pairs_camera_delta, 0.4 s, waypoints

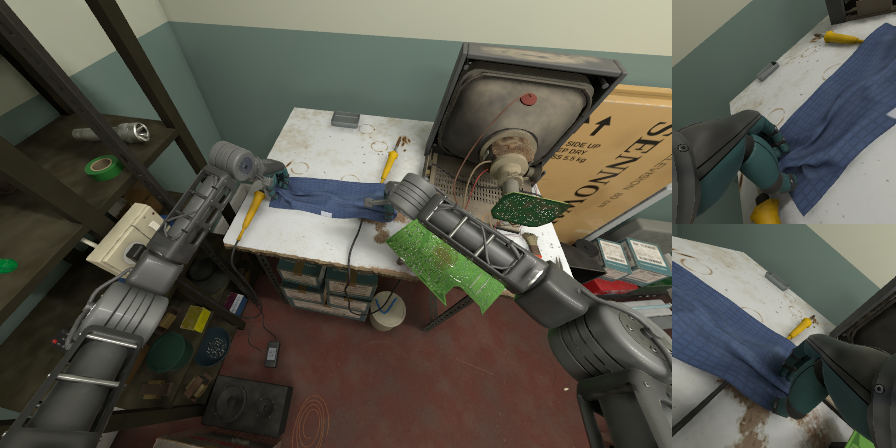R 151 -39 701, 1 54 84, 13 -84 53, 33, tips 15 23 124, 21 71 125, 4 71 125, -13 72 122. L -177 -105 748, 0 56 83, -39 76 -52, 34, tips 15 -22 125, 21 -72 126, 4 -71 125, -13 -72 121. Base. Head 8 55. Camera 1320, 0 -57 -82

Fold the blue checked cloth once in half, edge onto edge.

R: position x=+0 y=-1 z=+0 grip=-13 thumb thumb_x=+0 thumb_y=+7 thumb_z=+0 index index_x=+0 index_y=-9 index_z=+0 middle middle_x=+0 middle_y=-8 middle_z=+0 ring ring_x=+0 ring_y=-10 ring_z=+0 | L: position x=+0 y=+0 z=+0 grip=-17 thumb thumb_x=+0 thumb_y=-9 thumb_z=+0 index index_x=+0 index_y=+12 index_z=+0 middle middle_x=+0 middle_y=+9 middle_z=+0 ring ring_x=+0 ring_y=+7 ring_z=+0 | base forward=+0 left=+0 turn_left=+0.0 | head pan=+0.1 tilt=+0.0
